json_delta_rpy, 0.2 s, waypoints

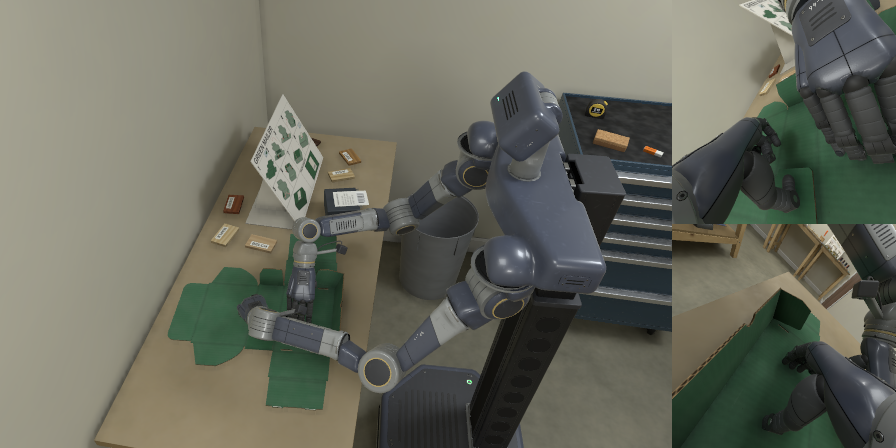R 501 -3 16, 1 1 -100, -4 100 1, 81, tips 15 -2 124, 21 94 126, 5 94 124, -13 96 122, -28 96 106. L 628 51 15, 8 -17 -98, -45 87 -19, 29, tips 16 -17 107, 16 -78 107, 6 -44 74, -10 -40 66, -21 -39 59. Base. Camera 350 957 1241, 6 -73 -68, -99 -10 2

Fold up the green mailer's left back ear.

{"right": {"position": {"x": -0.8, "y": -1.6, "z": -11.8}, "rotation": {"roll": -0.7, "pitch": 0.4, "yaw": -0.2}, "grip": 0.83, "thumb": {"thumb_x": -0.1, "thumb_y": 2.1, "thumb_z": 0.4}, "index": {"index_x": 0.0, "index_y": 0.5, "index_z": 0.0}, "middle": {"middle_x": -1.0, "middle_y": 0.9, "middle_z": 1.0}, "ring": {"ring_x": -0.1, "ring_y": 0.4, "ring_z": 0.1}, "little": {"little_x": 0.1, "little_y": 0.1, "little_z": 0.0}}, "left": {"position": {"x": 0.9, "y": -1.9, "z": -5.7}, "grip": 0.31, "thumb": {"thumb_x": 0.2, "thumb_y": 0.8, "thumb_z": 0.6}, "index": {"index_x": 0.0, "index_y": -0.1, "index_z": 0.0}, "middle": {"middle_x": 0.5, "middle_y": 0.0, "middle_z": -0.3}, "ring": {"ring_x": -0.3, "ring_y": -0.1, "ring_z": -0.1}, "little": {"little_x": 0.6, "little_y": 0.0, "little_z": -0.4}}}
